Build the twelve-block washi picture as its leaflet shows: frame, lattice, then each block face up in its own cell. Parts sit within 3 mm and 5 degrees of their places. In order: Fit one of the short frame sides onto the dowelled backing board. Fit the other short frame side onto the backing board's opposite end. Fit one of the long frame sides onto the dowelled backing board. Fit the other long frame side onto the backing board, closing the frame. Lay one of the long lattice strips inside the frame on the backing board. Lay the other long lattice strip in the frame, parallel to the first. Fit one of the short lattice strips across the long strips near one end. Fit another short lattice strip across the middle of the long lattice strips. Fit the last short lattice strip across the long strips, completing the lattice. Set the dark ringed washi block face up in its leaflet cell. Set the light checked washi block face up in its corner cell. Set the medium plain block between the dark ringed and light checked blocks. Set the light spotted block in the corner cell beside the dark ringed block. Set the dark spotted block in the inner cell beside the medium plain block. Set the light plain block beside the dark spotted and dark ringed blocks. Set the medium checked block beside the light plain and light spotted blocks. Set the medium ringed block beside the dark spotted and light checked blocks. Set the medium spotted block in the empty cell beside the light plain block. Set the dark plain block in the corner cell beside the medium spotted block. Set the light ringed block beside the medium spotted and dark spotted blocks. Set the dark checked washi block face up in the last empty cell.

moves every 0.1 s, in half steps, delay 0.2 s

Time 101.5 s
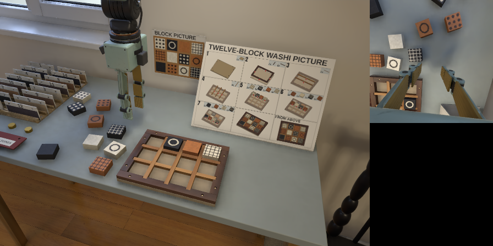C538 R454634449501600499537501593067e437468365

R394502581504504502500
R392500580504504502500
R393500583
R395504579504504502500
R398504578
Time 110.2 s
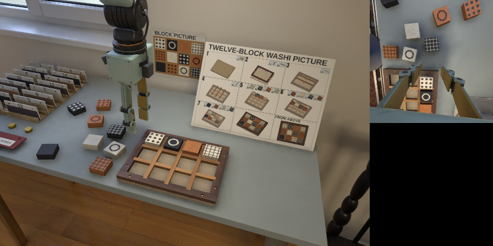C538 R460634430500600500541500591067e440459357

R388502571501520503500
R387500573503520504500
R387500573504520502500
R388502571504520502500
R391504568504520502500
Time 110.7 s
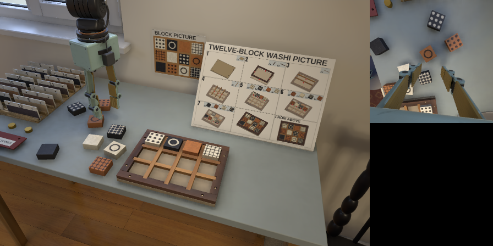C538 R431634448501600499557501582067e421466366

R400506564503518504500
R416508556504514502500
R436514542504510502500
R461518525504506502500
R483520512503504504500
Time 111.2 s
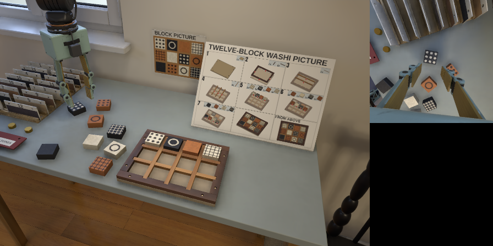C538 R406634464501600499569500572067e405476374

hold
hold
R500498500
hold
R500506500
